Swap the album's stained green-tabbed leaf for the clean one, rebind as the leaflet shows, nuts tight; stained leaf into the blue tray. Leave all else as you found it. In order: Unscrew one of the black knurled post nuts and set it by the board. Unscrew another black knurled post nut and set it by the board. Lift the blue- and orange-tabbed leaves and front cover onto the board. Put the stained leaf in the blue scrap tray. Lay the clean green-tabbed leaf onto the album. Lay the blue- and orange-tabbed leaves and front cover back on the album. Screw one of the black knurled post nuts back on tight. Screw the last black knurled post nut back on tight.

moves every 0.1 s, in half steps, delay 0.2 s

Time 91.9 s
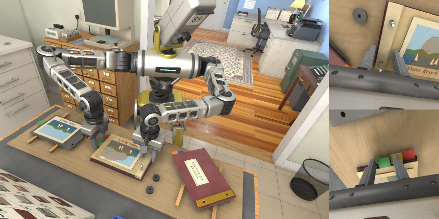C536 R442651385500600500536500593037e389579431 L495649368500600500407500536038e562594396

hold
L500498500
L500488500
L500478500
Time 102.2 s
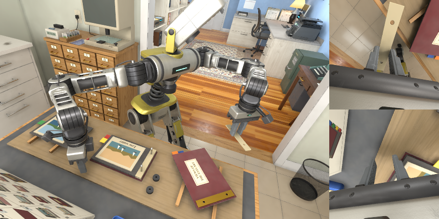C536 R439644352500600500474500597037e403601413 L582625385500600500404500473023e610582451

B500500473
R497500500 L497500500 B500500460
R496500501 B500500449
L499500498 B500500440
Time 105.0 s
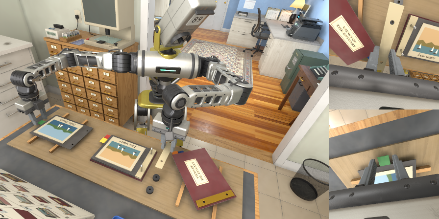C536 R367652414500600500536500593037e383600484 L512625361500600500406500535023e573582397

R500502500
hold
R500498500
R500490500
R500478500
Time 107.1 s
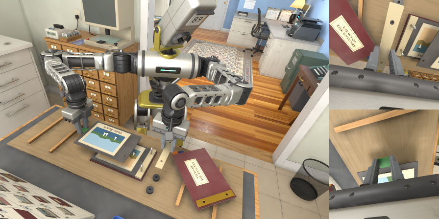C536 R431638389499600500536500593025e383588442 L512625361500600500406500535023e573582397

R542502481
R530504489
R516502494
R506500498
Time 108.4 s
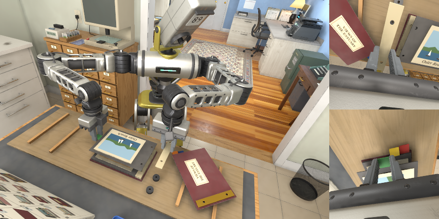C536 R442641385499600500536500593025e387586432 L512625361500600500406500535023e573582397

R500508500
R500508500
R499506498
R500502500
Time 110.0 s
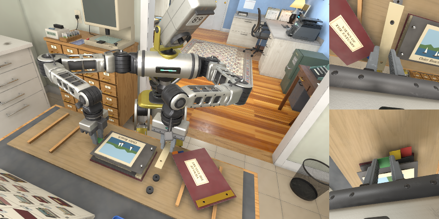C536 R442647385500600500536500593025e387588432 L511626361500600500406500535023e572582397

R501514502 L469522515
R500510500500500500513 L467522514
L467520514
R500500500 L467520514
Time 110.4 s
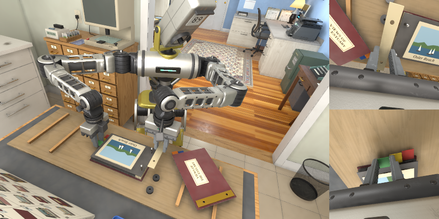C536 R442651385499600500536500593034e387589432 L504630364500600500406500535023e568584396

R500486500 L469522515
R500470500 L470522514
R500454500 L478520511
R501446502 L487520506
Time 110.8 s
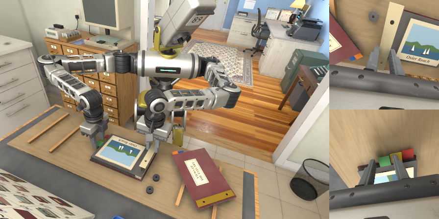C536 R442647385500600500536500593038e387588432 L497635367500600500406500535023e563587396

R500452500 L494518502
R500466500 L498516501
R500484500
R500496500 L500502500
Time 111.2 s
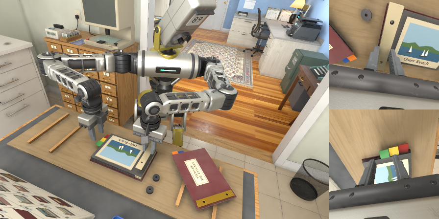C536 R442638385500600500536500593038e387586432 L495639368500600500406500535023e561589396

L500500500
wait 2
L500504500
L500506500
L500508500
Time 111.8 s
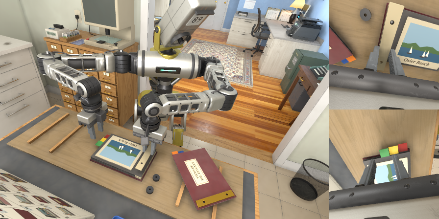C536 R442637385500600500536500593038e387586432 L495640368500600500406500535023e562589396

L500510500
L500512500
L500510500
L500510500
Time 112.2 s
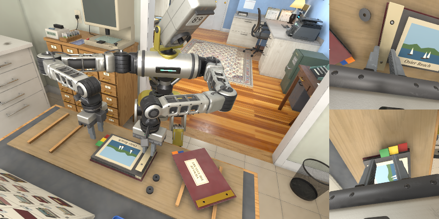C536 R442637385500600500536500593038e387586432 L495642368500600500406500535023e562590396

L500510500
hold
L502502499
hold
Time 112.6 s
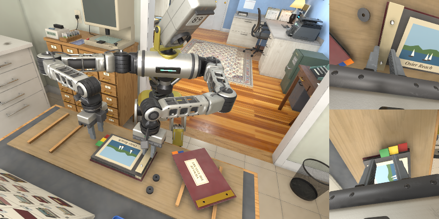C536 R442637385500600500536500593038e387586432 L495644368500600500406500535023e562591396

hold
L500510500
L500520500
L500522500
L500518500
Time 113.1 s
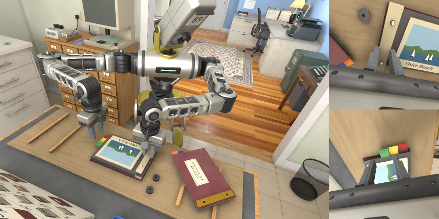C536 R442637385500600500536500593038e387586432 L495645368500600500406500535023e562592396

L500514500
L500510500500500500511
hold
hold
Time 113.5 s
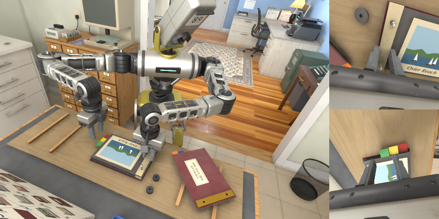C536 R442637385500600500536500593038e387586432 L495649368500600500406500535023e562594396

hold
R503498497500498497500 L500496500
R513494494502488493500 L500484500500504503500
R528490487504480489540e509490482 L500466500498510504500
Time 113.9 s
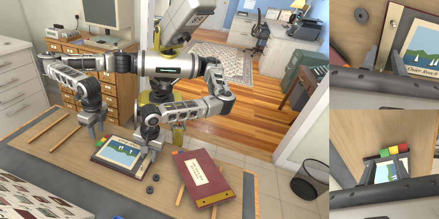C536 R442637385500600500536500593038e387586432 L495649368500600500406500535034e562594396

R557492471504478486540e523484458 L512446498496516508500
R582496458503480487540 L529438494496522511540
R600500449503482487539 L565456488495526512540
R608500442501482486500 L597484485495528512540
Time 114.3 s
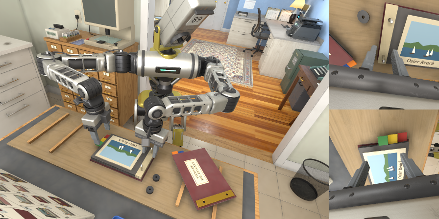C536 R453635379509600503521495598080e392583423 L498638368494600498411496546046e568589396

R612498441500480487500 L612498485493528514536
R612498441500480487500 L615500486492528512500
R614498440500482484500 L614500484492528512500
R611500440499482486500 L615500483492528512500
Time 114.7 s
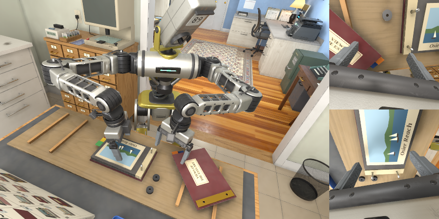C536 R478635367518598507505492600110e409583405 L521636364484599494424491564110e593591401

R611500440499480486500e599504447 L615500483490528510500
R612500441499480486500 L614500484489528512500
R611502440497482484500 L614502484489528512500
R608506442496482483500 L611504484486528511500
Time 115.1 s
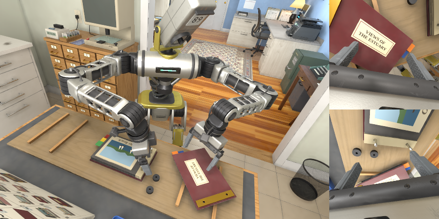C536 R502635354527596511490492599110e431585393 L546636361473596491440491579110e614594414

R593520449495478481500 L594518485483532511500
R573538460493478482500 L574532489483532511500
R542542476496482485500 L542536491486526509500
R516536492497488490500 L516532497489518506500
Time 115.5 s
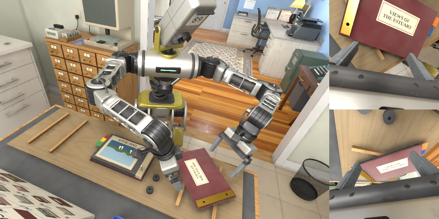C536 R523639343538592514474497596110e453591389 L567640358462592487460496592110e625598426

R502520496496494493500 L502518499
L500506500497502500500
hold
R498502501 L500500500500500500500
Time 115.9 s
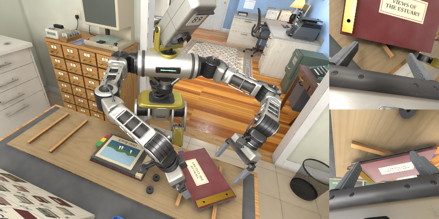C536 R525644342542590514468500595110e455594389 L569644357459590486468500595110e626601428

hold
hold
R501508502 L497508500
R503516500 L496516498
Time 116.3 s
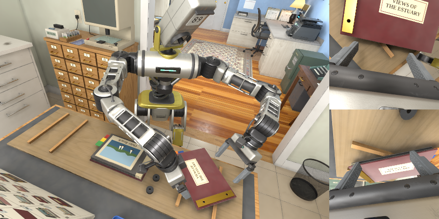C536 R525644342542590514468500595110e455594389 L569644357459590486468500595110e626601428

R503524500 L495524497
R504526502 L495526497
R504524502 L494526499
R503522500 L494524499
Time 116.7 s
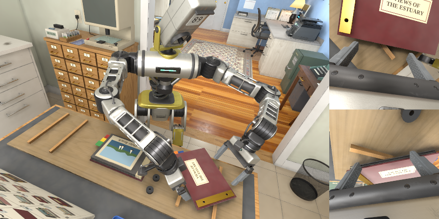C536 R526649343542590514468500595110e455597389 L568649357459590486468500595110e625602428

R503518500 L496518498
R503514500 L499514498
R503510500 L499510498
R501506502 L499506498
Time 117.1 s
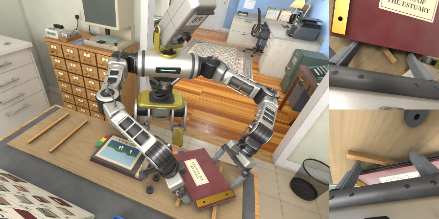C536 R526653343542590514468500595110e456599389 L567653357459590486468500595110e625604427

R504502502 L496502498
R504500502 L494500499
R507500502 L493500498
R508500504 L493500498
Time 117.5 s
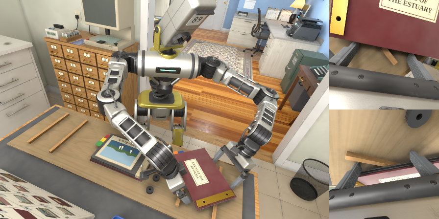C536 R527654343542590514468500595110e457599389 L567654356459590486468500595110e624604427

R508500504 L492500496
R507500502 L492500496
R507498502 L490496498
R508494504 L490494498
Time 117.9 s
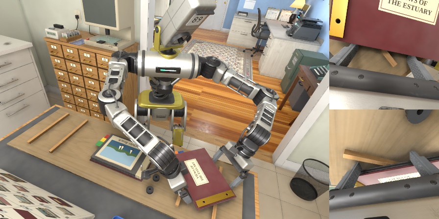C536 R528654343541590514468500595110e458599389 L566654356459590486468500595110e624605426

R508488504 L492486499
R508482504 L492482499
L493486498
R508492504
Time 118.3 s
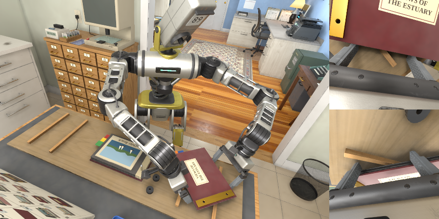C536 R528652343541590514468500595110e458598389 L566652356460591486468500595110e624604426

hold
hold
R508482504 L492482499
R508466504 L492466499
R508450504 L492448499
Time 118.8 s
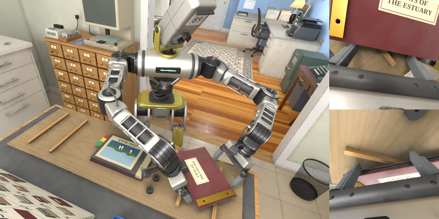C536 R528652343541590514468500595110e457597389 L566652356460591487468500595110e624603426

R504442505500498497500 L487442503500498503500
R494442508500492497500 L473444512500494503500e503472497
R479454512500486497500 L457454523498486504500e505480503
R464472516500478497500 L437470537497478503500e503492503
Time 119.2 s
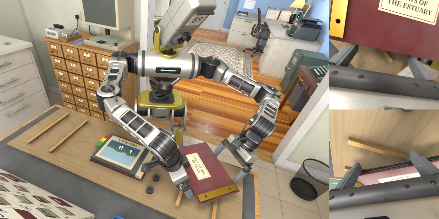C536 R527642343540590514467500594110e456592389 L565642357460591486466500594110e624599425

R451486519500470497500 L420486548498472501500e496496495
R447496523502468499500 L411498553500470503500e489500486
R445498525503468497500 L410498554498470504500e481498477
R446498526502466496500 L410498554498470504500
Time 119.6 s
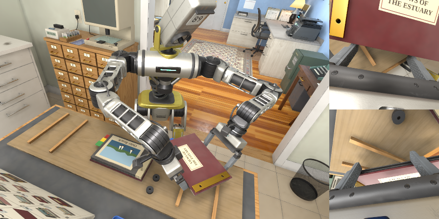C536 R517637346537591521451500587110e448591389 L551637365464591479450500587110e624598425

R448498528500466497500 L408496552498470504500
R448498528502466499500 L407496551498470501500
R448500528502468499500 L406498549498472501500
R449500529503468497500 L406498546498472504500
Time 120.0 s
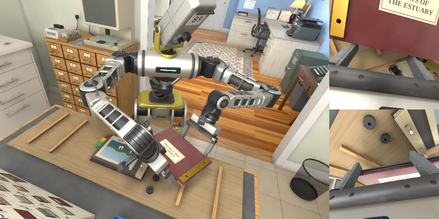C536 R504637350531591529432500573110e440591390 L533638377470591470431500572110e615598415

R450500531503468497500 L406498546498472504500
R451500532502468499500 L408498545497472503500
R451500532502468499500 L411498543497474503500e384494453
R457500530503472497500 L421496534497478503500
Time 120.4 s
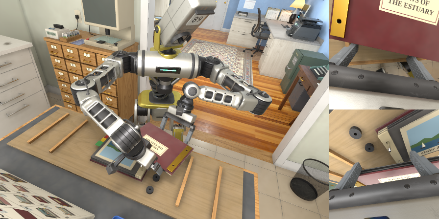C536 R492638355523590536417500555110e433592392 L514638388478591464416500554110e594598402

R466500525503476497500 L436498527498482501500
R478500521502482499500 L453498518498486501500
R486498514503488500500 L468496508497492503500
R493498511 L483496501
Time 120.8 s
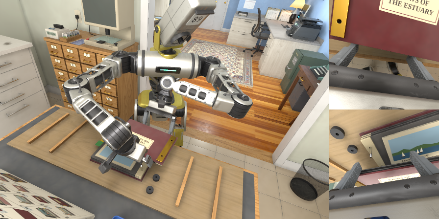C536 R483638360517590539408500540110e427592394 L498638396484591461408501538110e574597397

R501498507502496499500
hold
hold
R489498499 L484496487
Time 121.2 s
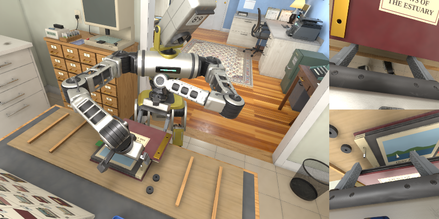C536 R481638361516590540407500537110e426592394 L496638398485590460406500535110e571598396

R474498493 L469496481
R463500489502498499500 L458498477
R457500486 L453498474
R456500484 L451496473
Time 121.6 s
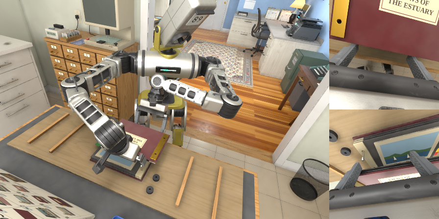C536 R476638359516590540407500537110e425592395 L490638395485591460406500535110e567597396

R460500486 L456498474
R474506493 L469504481
R489512499 L483510488
R497516503 L492514491
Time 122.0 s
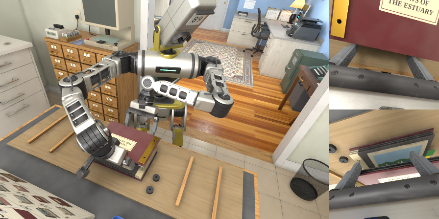C536 R467639355516590540407500537110e423592396 L482639391485591460406500535110e560597396

R501514504 L496512493
R504508505 L498506494
hold
hold
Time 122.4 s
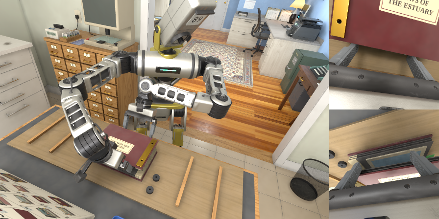C536 R466642354516590540407500537110e423593396 L481642391485590460406500535110e559599396

hold
L498498494
R504500505
R502502506 L498500494
R504504505 L498502494
R504504505 L498504494
R504504505 L499502493
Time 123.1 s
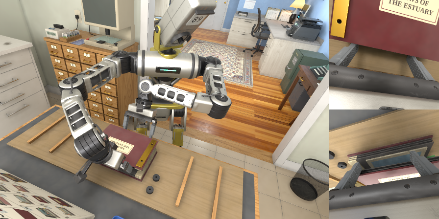C536 R466643354516590540407500537110e423594396 L481643391485590460406500535110e559599396

L499500493
hold
hold
hold
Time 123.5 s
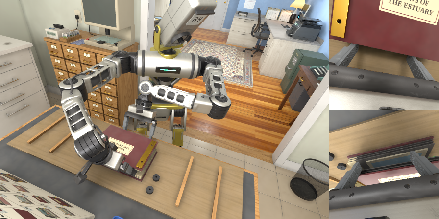C536 R466643354516591540407500537110e423594396 L481644391485590460407500536110e559599396

L498498494
R504500505
R505504506 L498502494
R505508506 L499504496
R502508506 L498506494
R504506505 L498506494
R504504505
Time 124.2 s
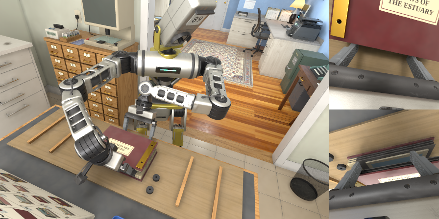C536 R466645354516590540407500537110e423595396 L481645391485590460406500535110e559600397

hold
hold
hold
hold
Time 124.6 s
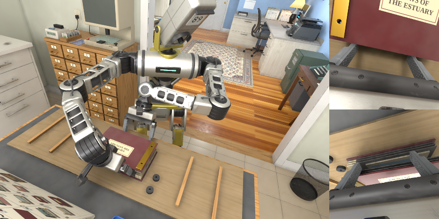C536 R466646354516590540407500537110e423595396 L481646391485590460406500535110e559601397

R504500505 L499498493
R504504505 L499504493
R505510506 L501508494
R505512506 L499510496
R502512506 L498510494
R504512505 L498512494
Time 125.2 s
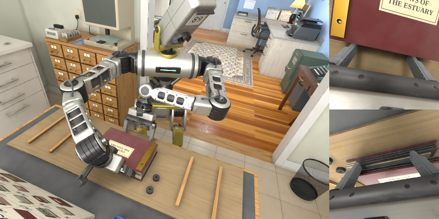C536 R466648354516590540407500537110e423596396 L481648391485590460406500535110e559602397

R504512505 L498510494
hold
R502502506 L498500494
hold
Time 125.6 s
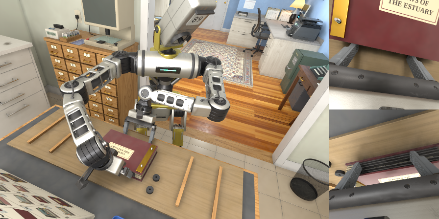C536 R466650354516591539407500537110e423597396 L481650391485590460406500535110e559603397

hold
R503498503 L500500497
R502498499 L502500499
R500498497 L503498503
R498498494 L504498507
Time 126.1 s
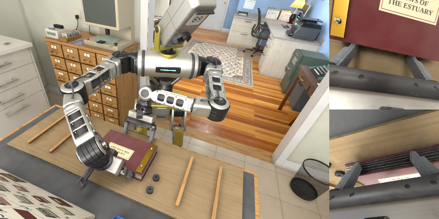C536 R466650354516590540407500537110e424597396 L481650391485590459407500536110e560603397

R495498491 L503500510
R495498488 L503500510
R497490490 L503490510
R497480490 L505480512
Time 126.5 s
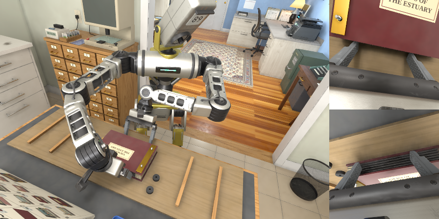C536 R466650353516590541407500536110e426597395 L482650393484590459407500536110e560603397

R498470494500498500500 L506470513
R503464497496494498500 L508460516
R526454500486480496500e499470498 L519442520e502488499
R551450499479466494460e506466495 L535430518e522462495
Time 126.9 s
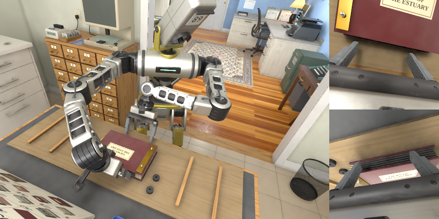C536 R465645351515590540406500535110e427594394 L483645395484590459407500536110e560600396

R584466498471452493460 L565440493e561462496
R611490496464440494460 L590460467e598478502
R620506497462432498461 L606482449
R614514497464432501500 L610490438
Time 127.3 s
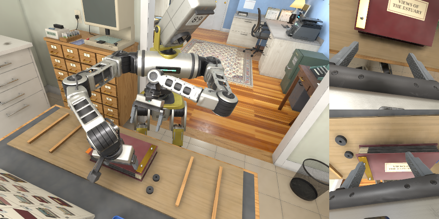C536 R479637351510596527401509505070e432589393 L493632396484590459407500536110e573594396

R588532497470442501500 L610492438
R561550499477454503500 L611494437
R530548499487472503500 L611494437
R512536498493486501500 L610494438
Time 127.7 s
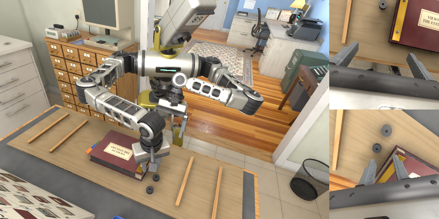C536 R501642350501600505410503458038e443590390 L517630383484590459407500536110e600595404

R502520499 L601494443
L587494449
R497500500500500500500 L565496462
L542498476
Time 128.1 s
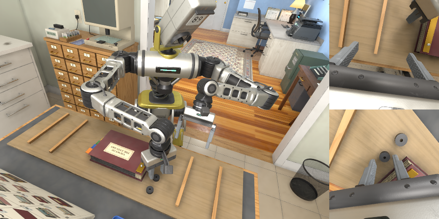C536 R504649350500600500414500448038e444592390 L540628370484590459407500536110e617596417

L521500488
L506500498500500500500
hold
hold
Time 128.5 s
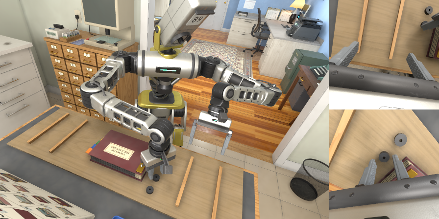C536 R504649350500600500414500448038e443592390 L548628366484590459407500536110e620596420

R500510500500494500500
R502522499500488500500
R502524499500488500500
R500518500500490500500
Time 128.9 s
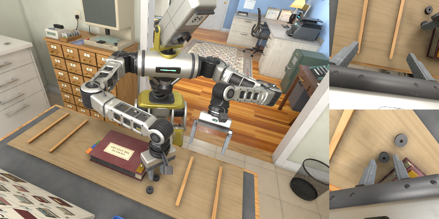C536 R504651350500600500417500445038e444593390 L548628366484590459407500536110e620596420

R500512500
R500510500500498500500
hold
hold
